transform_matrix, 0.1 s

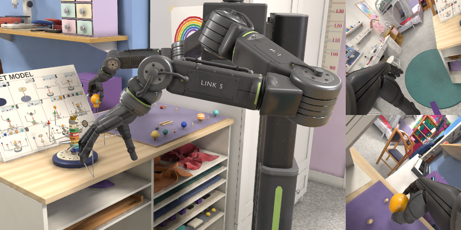R 625 -455 106, 1 -1 -100, 90 -43 1, 28, tips 13 9 105, 12 64 105, 5 37 56, -8 34 50, -18 34 45. L 287 470 217, 0 0 -100, -99 -17 0, 81, tips 13 10 103, 18 -89 104, 3 -90 105, -11 -90 102, -24 -88 86. Base. Camera 57 1223 525, 13 -95 -27, -99 -14 2
right matrix: 0.431 0.903 0.006 0.625 0.903 -0.431 -0.009 -0.455 -0.006 0.009 -1.000 0.106; gripper: 0.028; thumb: 0.013 0.009 0.105; index: 0.012 0.064 0.105; middle: 0.005 0.037 0.056; ring: -0.008 0.034 0.050; little: -0.018 0.034 0.045
left matrix: 0.172 -0.985 0.002 0.287 -0.985 -0.172 0.003 0.470 -0.002 -0.003 -1.000 0.217; gripper: 0.081; thumb: 0.013 0.010 0.103; index: 0.018 -0.089 0.104; middle: 0.003 -0.090 0.105; ring: -0.011 -0.090 0.102; little: -0.024 -0.088 0.086
base: 0.000 0.000 0.000

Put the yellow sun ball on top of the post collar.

right matrix: 0.284 0.959 -0.002 0.594 0.959 -0.284 -0.004 -0.417 -0.004 -0.001 -1.000 0.156; gripper: 0.013; thumb: 0.014 0.026 0.103; index: 0.015 0.048 0.102; middle: 0.005 0.037 0.055; ring: -0.008 0.034 0.049; little: -0.018 0.034 0.044
left matrix: 0.172 -0.985 0.004 0.287 -0.985 -0.172 0.003 0.470 -0.002 -0.004 -1.000 0.217
